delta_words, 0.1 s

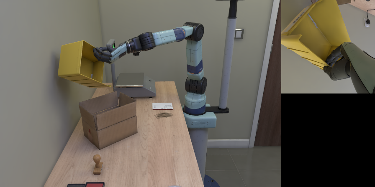R -213 242 1091, -94 -31 14, -33 73 -60, 0, tips 15 42 122, 19 54 123, 5 55 124, -13 56 123, -28 53 109. Camera 682, -1 39 92, 100 4 0

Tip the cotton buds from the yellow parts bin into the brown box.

R up 1 tipaway 0t501532481i501480489m500490494r501497499
